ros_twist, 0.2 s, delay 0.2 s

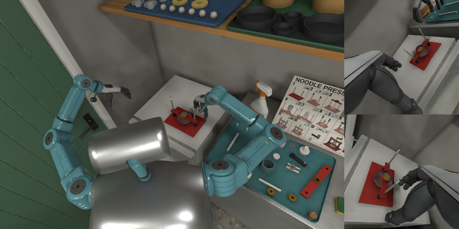R 497 -231 166, -2 4 -100, 91 41 -1, 70, tips 15 4 124, 24 89 125, 6 89 125. L 552 198 271, 0 -1 -100, -50 86 0, 96, tips 15 12 123, 21 -106 124, 4 -106 125. Base. Camera -199 -162 986, 65 8 -76, -5 -99 -15

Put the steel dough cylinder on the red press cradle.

right_twist: {linear: {x: -0.167, y: -0.167, z: -0.015}, angular: {x: -0.01, y: -0.02, z: 0.62}}
right_gripper: {position: 0.070}
right_thumb: {thumb_x: 0.000, thumb_y: 0.000, thumb_z: 0.000}
right_index: {index_x: 0.000, index_y: 0.000, index_z: 0.000}
right_middle: {middle_x: 0.000, middle_y: 0.000, middle_z: 0.000}
left_twist: {linear: {x: 0.000, y: 0.000, z: 0.000}, angular: {x: 0.00, y: 0.00, z: 0.00}}
left_gripper: {position: 0.096}
left_thumb: {thumb_x: 0.000, thumb_y: 0.000, thumb_z: 0.000}
left_index: {index_x: 0.000, index_y: 0.000, index_z: 0.000}
left_middle: {middle_x: 0.000, middle_y: 0.000, middle_z: 0.000}
cmd_vel: {linear: {x: 0.000, y: 0.000}, angular: {z: 0.00}}
